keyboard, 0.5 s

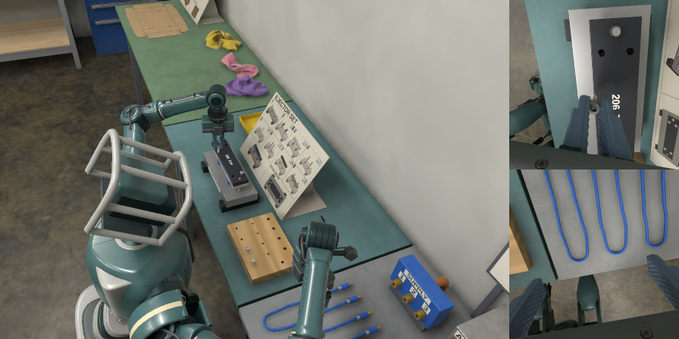R 173 893 532, 0 100 1, 40 0 -92, 110. L -87 958 1151, 1 100 -1, 99 -1 10, 11. Base. Camera 1140, 3 68 73, 100 -5 0

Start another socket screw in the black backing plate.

L> a7 f1 w44 q30 x11
